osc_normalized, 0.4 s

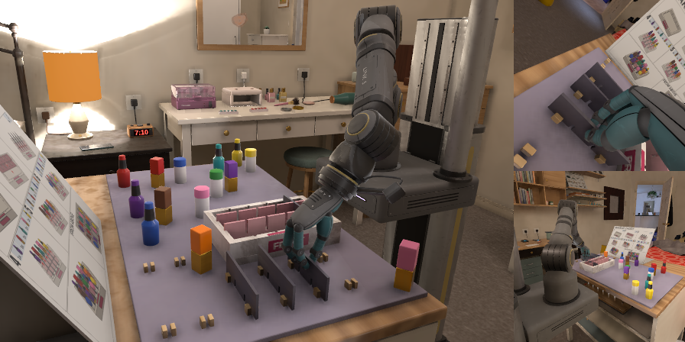R 467 363 45, 0 0 -100, 100 -1 0, 0, tips 13 33 104, 18 45 104, 3 45 104. Base. Camera 767 843 377, -38 -87 -32, -92 39 2

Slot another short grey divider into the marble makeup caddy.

[-0.001, 0.004, 0.123, 0.000, 0.000, 0.000, 1.00, 0.000, 0.000, 0.000, 0.000, 0.000, 0.000, 0.000, 0.000, 0.000, 0.000, 0.000, 0.000]
